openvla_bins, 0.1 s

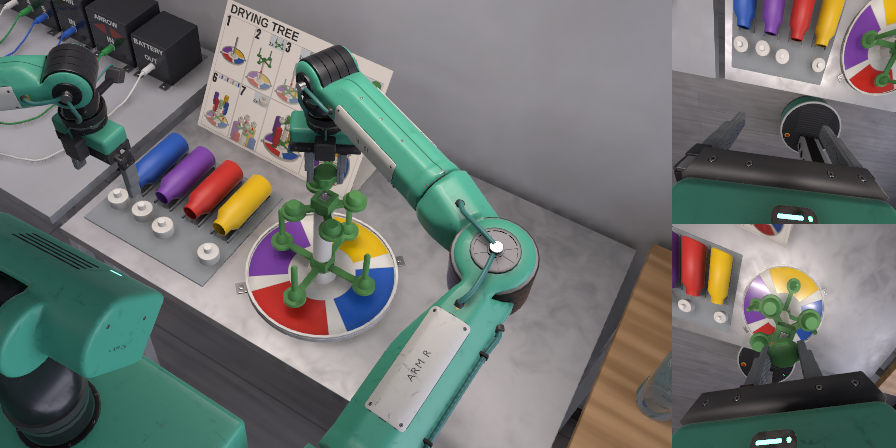R -18 -82 1148, -3 63 78, 100 5 0, 38. L -384 -82 1147, -2 62 78, 86 41 -31, 110. Base. Camera 1141, 4 -62 -78

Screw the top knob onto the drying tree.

128 130 131 128 127 129 0 128 128 128 128 128 128 255 128 128 128
